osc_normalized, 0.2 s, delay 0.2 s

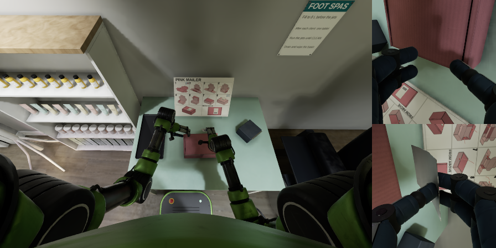R 499 -139 189, 84 9 -53, 53 4 85, 0, tips 0 -3 143, 12 8 146, -12 7 146. L 497 8 150, -3 -64 -77, 4 77 -64, 36, tips 0 27 145, 12 -26 146, -12 -26 146. Base. Head 0 60. Camera 99 -1 976, 50 0 -87, 0 -100 0

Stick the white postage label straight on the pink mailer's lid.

[-0.002, 0.002, 0.002, 0.000, 0.000, 0.000, 1.00, 0.000, 0.000, 0.000, 0.000, 0.000, 0.000, 0.000, 0.000, 0.000, 0.002, 0.002, -0.001, 0.000, 0.000, 0.000, 0.42, 0.000, 0.000, 0.000, 0.000, 0.000, 0.000, 0.000, 0.000, 0.000, 0.000, 0.000, 0.000, 0.000, 0.000]
